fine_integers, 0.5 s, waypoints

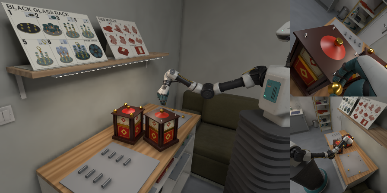R 570 -396 257, 1 2 -100, 56 83 2, 20, tips 16 30 124, 23 65 125, 6 64 125, -10 41 60, -22 40 55. Base. Camera 790 782 724, -5 -94 -33, -100 6 0
56988,-39600,25651,9110,30051,302,1995,1554,2962,12399,2326,6491,12511,631,6425,12494,-984,4119,6031,-2161,4008,5479,0,0,0

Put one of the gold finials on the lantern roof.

59414,-35574,25584,6362,30717,299,517,1544,3247,12328,2318,6187,12443,633,6323,12417,-1000,4122,6000,-2102,4026,5449,-4,1,-3
